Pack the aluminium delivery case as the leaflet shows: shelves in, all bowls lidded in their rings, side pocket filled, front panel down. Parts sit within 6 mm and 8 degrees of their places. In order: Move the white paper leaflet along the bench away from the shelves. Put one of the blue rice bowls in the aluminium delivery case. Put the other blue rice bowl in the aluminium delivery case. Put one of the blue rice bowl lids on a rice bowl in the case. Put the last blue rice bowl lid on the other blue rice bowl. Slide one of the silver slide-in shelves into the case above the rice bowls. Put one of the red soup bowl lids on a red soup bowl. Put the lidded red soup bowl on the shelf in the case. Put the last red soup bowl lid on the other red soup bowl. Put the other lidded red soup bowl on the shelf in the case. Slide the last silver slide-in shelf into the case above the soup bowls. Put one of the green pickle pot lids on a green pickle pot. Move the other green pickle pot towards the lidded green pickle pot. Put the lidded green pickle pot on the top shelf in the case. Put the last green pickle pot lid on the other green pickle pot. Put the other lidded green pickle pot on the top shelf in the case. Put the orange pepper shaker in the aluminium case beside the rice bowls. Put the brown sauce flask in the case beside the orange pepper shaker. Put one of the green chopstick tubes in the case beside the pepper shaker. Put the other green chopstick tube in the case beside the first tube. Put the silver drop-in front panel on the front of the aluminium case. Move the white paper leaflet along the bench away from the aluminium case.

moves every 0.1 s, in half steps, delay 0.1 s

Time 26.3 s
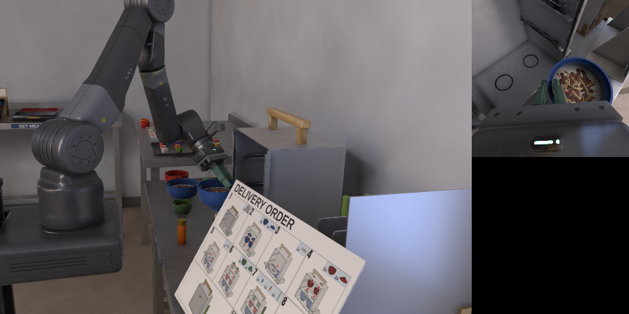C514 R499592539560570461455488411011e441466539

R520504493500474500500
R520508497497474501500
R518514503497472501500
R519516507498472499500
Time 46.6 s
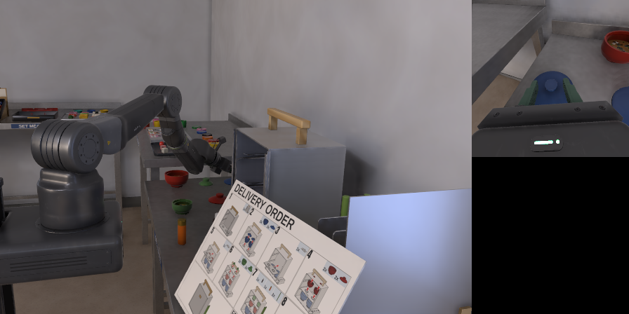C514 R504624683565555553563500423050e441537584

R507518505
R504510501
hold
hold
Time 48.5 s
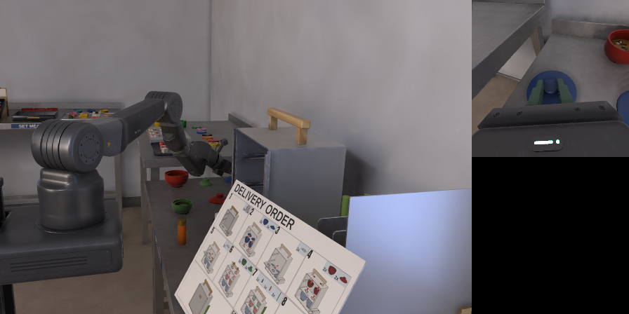C514 R505624684565554553563500423028e442539584

R477456431
R471462418500506500500
R468466409500506500500
R465468406500506500500
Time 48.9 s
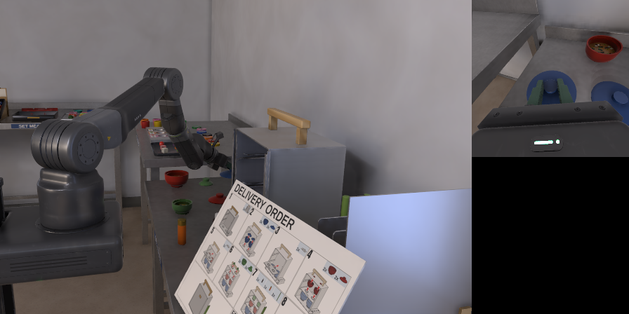C514 R500615671567554552561500421028e443519579

R464472403499508502500
R463476400497508501500
R464480399498508499500
R465482399500508500500
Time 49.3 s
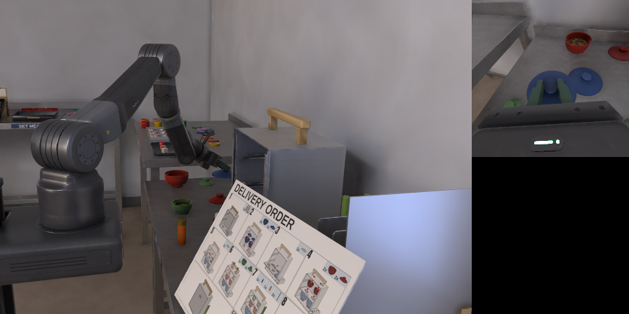C514 R492609651569554548557500418028e441502572

R467486400500508500500
R468488398500508500500
R471492395500510500500
R474494394500510500500
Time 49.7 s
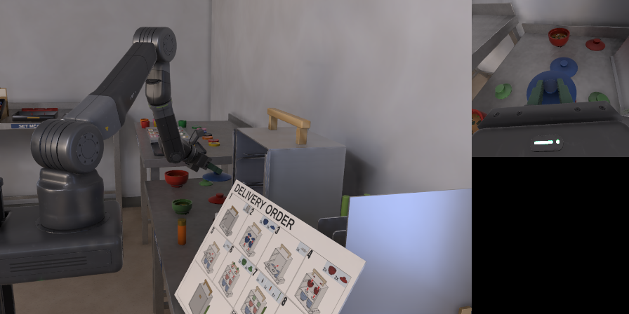C514 R485606629571554545553500415028e439491566

R476496395500510500500
R480496394500510500500
R485498394501510498500
R492498392499510497500
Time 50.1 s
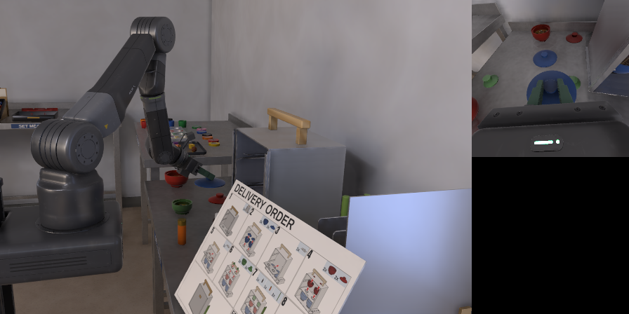C514 R480605607574555540547501412028e439485561

R500500393498512499500
R509500392500514500500
R523502395500514500500
R536502400500514500500
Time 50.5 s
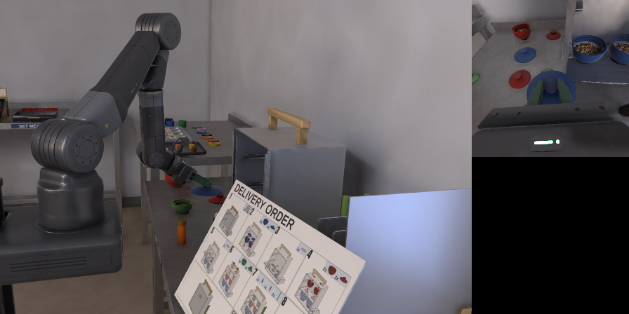C514 R479605584577554533540500408028e445483557

R549504411500514500500
R554506424500514500500
R548506446500510500500
R536504467500508500500
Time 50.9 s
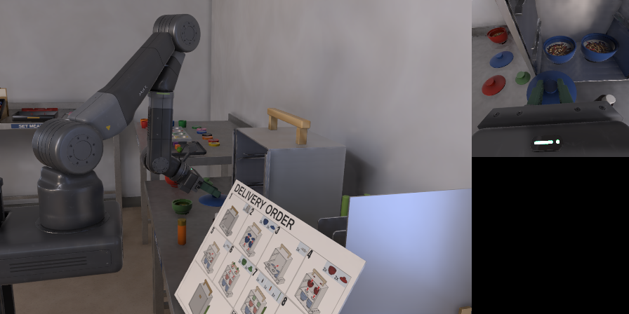C514 R489606564580554525530500405028e459485548

R519500484
hold
R499498497
hold
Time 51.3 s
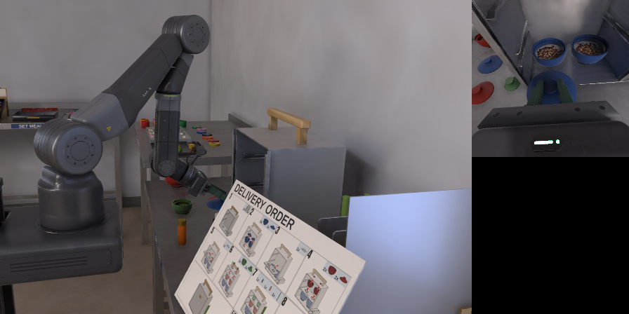C514 R494607560581554522527500404028e464485544

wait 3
R518500505
R537500510
R549500512
R553500512
